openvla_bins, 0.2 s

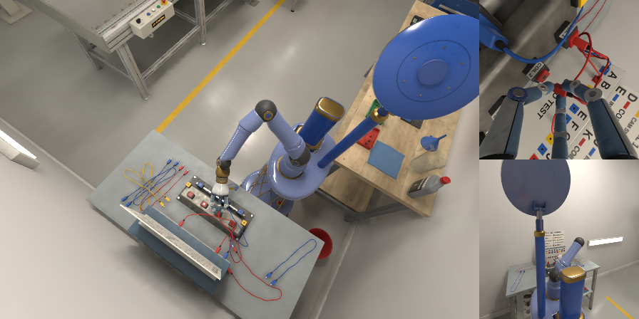R -110 260 1148, -12 98 16, -3 16 -99, 16, tips 0 -18 147, 15 5 149, -10 9 148. Base. Camera 1315, 7 -38 -92

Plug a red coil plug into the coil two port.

127 128 131 129 145 121 1 128 128 128 128 128 128 128 128 128 128 128 128
